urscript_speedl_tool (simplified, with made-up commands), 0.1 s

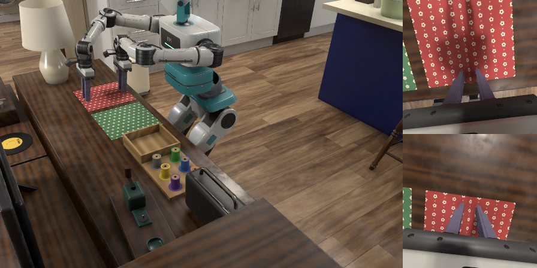R -558 895 1660, -9 99 -6, -55 0 83, 31. L -396 895 1769, -9 99 -6, -56 0 83, 30. Base. Camera 1659, 2 55 83, 100 -3 0

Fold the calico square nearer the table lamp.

right: speedl(in_tool([-0.001, 0.000, 0.000, -0.01, 0.05, 0.00]), a=5)
right: rq_move(214)
left: speedl(in_tool([0.000, 0.000, 0.000, 0.00, 0.00, 0.00]), a=5)
left: rq_move(215)
set_base([0.000, 0.000, 0.00])
